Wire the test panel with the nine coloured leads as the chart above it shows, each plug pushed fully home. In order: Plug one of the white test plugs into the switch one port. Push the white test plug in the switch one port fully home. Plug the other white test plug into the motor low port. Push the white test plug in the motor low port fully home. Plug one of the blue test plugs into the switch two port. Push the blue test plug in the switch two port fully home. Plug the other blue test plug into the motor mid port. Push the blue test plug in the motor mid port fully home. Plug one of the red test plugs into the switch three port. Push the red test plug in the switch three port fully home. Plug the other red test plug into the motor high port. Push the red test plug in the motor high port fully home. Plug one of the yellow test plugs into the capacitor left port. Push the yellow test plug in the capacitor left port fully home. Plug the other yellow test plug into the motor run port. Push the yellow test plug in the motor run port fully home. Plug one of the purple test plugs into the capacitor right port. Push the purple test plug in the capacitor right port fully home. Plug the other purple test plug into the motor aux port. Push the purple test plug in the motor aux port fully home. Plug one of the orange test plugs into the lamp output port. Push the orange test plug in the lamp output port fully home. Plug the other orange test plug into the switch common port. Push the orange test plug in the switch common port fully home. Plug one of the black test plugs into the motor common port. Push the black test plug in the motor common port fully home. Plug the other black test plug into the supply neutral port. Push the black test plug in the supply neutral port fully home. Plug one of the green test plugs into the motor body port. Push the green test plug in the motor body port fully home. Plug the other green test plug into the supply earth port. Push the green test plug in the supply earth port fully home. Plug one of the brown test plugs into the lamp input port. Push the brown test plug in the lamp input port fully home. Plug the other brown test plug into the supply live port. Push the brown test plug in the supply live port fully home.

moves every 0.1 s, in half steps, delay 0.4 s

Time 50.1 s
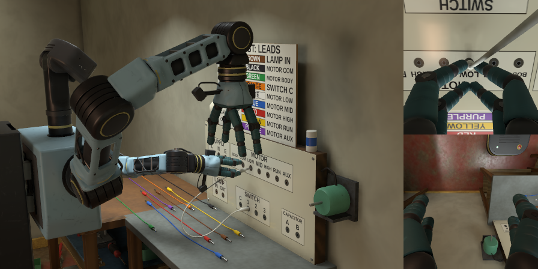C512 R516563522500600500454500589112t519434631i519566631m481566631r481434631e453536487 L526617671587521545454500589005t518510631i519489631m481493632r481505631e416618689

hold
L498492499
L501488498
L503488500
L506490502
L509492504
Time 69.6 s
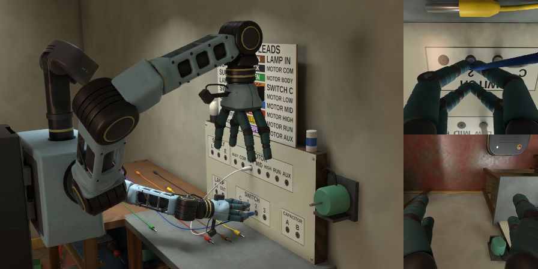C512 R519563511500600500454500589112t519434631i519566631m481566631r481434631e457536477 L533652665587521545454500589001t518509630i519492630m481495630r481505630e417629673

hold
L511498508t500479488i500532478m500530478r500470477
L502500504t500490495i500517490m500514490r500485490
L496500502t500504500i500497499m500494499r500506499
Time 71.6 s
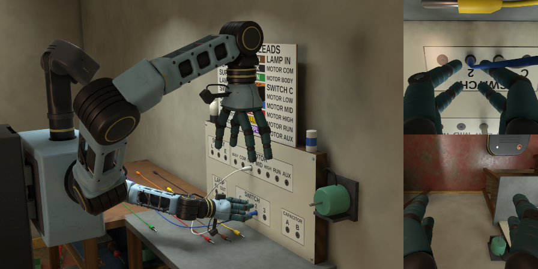C512 R520563511500600500454500589112t519434631i519566631m481566631r481434631e457536477 L533652666587522545454500589023t519519631i519480631m481481631r481518631e417629673

L383478449491498518500
L381474455
L393456476498490506500
L408438505498480503500
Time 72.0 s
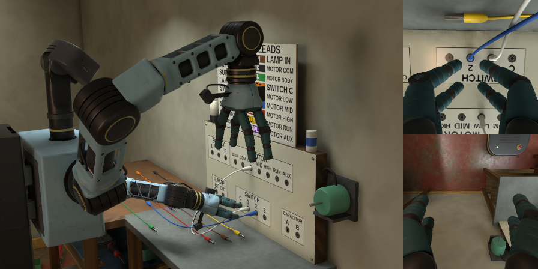C512 R520563511500600500454500589112t519434631i519566631m481566631r481434631e457536477 L521649660582539542454500589023t519519631i519480631m481481631r481519631e411627677

L422434546496466505500
L430446582496452505500
L429472612495440506500
L425498631495432506500
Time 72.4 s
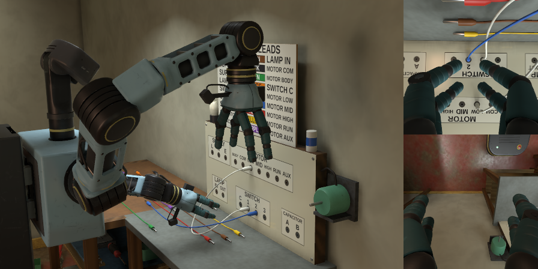C512 R520563511500600500454500589112t519434631i519566631m481566631r481434631e457536477 L502645652578547542453500588023t519519631i519480631m481481631r481519631e404625681

L421516643494426508500
L418524646492424507500e463482515
L418526646492424504500
L418526646492424504500
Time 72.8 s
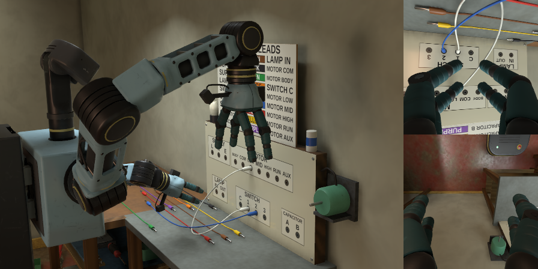C512 R520563511500600500454500589112t519434631i519566631m481566631r481434631e457536477 L490636663565550557434501575023t519519631i519481631m481481631r481519631e400622684

L417528648492424504500
L417528648490424503500
L416528647492424501500
L416528647490424500500
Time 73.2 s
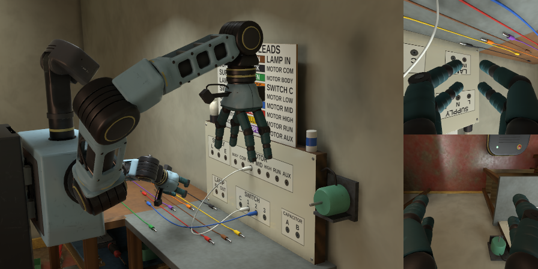C512 R520563511500600500454500589112t519434631i519566631m481566631r481434631e457536477 L476639687536555575410501543023t519519631i519481631m481481631r481519631e393620687

L419530639491428498500
L424534629491436498500
L440542602494450498500
L455548576497466498500
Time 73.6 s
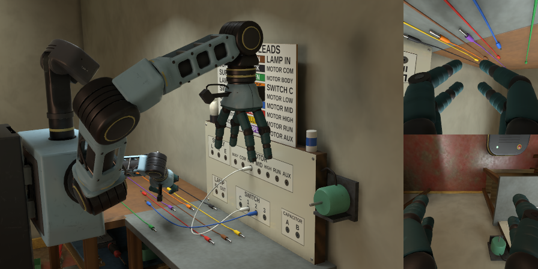C512 R520563511500600500454500589112t519434631i519566631m481566631r481434631e457536477 L463644712502560580400500502023t519519631i519481631m481481631r481519631e388617688

L470544545
L483534525
hold
hold
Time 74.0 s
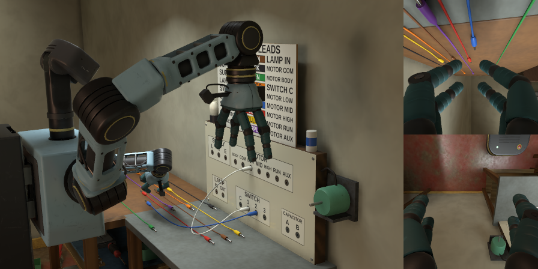C512 R519563511500600500454500589112t519434631i519566631m481566631r481434631e457536477 L450650733473564572406500465023t519519631i519481631m481481631r481519631e388617688

L497502500500500500500
hold
hold
hold
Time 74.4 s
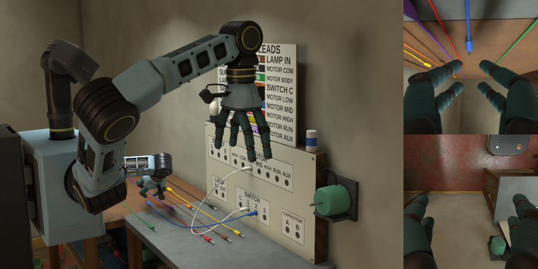C512 R519563511500600500454500589112t519434631i519566631m481566631r481434631e457536477 L446656739468564570409500458023t519519631i519481631m481481631r481519631e388618688

hold
hold
L500500497
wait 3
L496506505
L496516509e503498502
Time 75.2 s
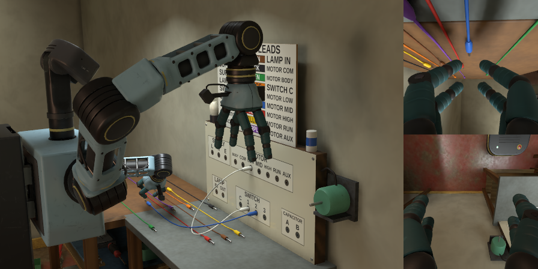C512 R519563511500600500454500589112t519434631i519566631m481566631r481434631e457536477 L446657739468564570409500458023t519519631i519481631m481481631r481519631e388618688

L494532518
L493542522
L491542521
L493538515t500496500i500504500m500503500r500497500
L497528508t500496499i500505499m500504499r500496499
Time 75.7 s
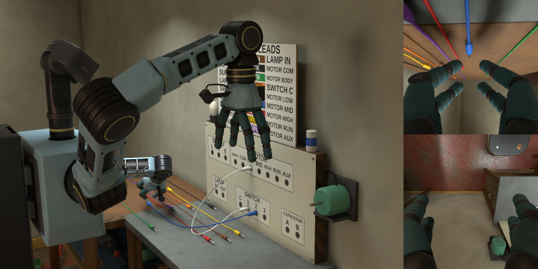C512 R519563511500600500454500589112t519434631i519566631m481566631r481434631e457536477 L446659740468564570409500458023t519519631i519481631m481481631r481519631e388618688

L498518503t500497500i500503500m500503500r500497500
L497510500t500497499i500505499m500504499r500496499
Lt500494498i500509497m500509497r500491497
Lt500491497i500513495m500512496r500488496
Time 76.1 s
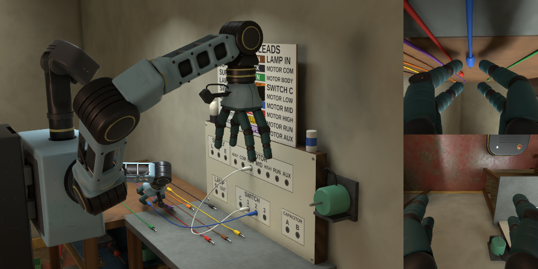C512 R519563511500600500454500589112t519434631i519566631m481566631r481434631e457536477 L445666743467564569409500458019t519517631i519482631m481482631r481518631e389619687

Li500513495
Lt500494497i500512495m500507497r500493497
L497502500t500493498i500513496m500506498r500494498
L497498500
